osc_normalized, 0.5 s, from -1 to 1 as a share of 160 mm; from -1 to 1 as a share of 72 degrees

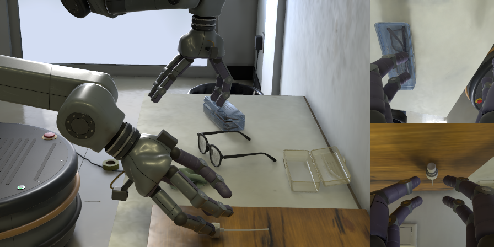R 660 -650 72, 79 -1 -61, 1 100 0, 42, tips 22 -31 176, 22 30 176, -22 30 176, -22 -30 176. L 632 -88 70, -6 -2 -100, -95 -31 7, 149, tips 22 114 162, 22 -54 176, -22 -55 176, -22 109 165. Camera 617 -1554 585, -1 93 -37, 100 2 1

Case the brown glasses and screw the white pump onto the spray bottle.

[0.064, -0.003, -0.118, 0.000, 0.000, 0.000, 0.44, 0.000, 0.000, 0.000, 0.000, 0.000, 0.000, 0.000, 0.000, 0.000, 0.000, 0.000, 0.000, -0.009, -0.004, -0.075, 0.000, 0.002, 0.000, -0.95, 0.000, -0.014, 0.004, 0.000, 0.000, 0.000, 0.000, 0.000, 0.000, 0.000, 0.000, 0.000]
